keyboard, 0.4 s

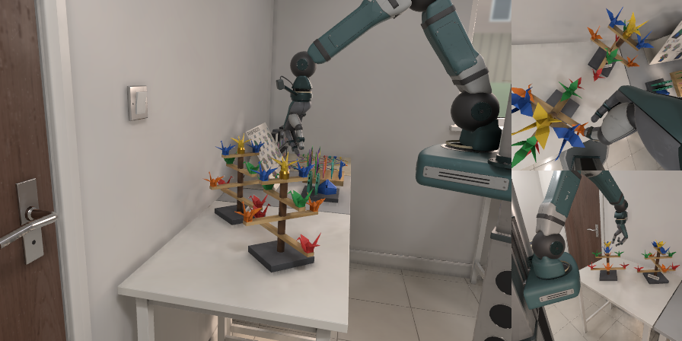R 131 196 1123, 20 80 -56, -28 60 75, 5, tips 15 32 125, 16 62 126, 7 43 74. Base. Camera 506, 1 23 97, 100 -3 0

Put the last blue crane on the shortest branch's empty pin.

> d1 w1
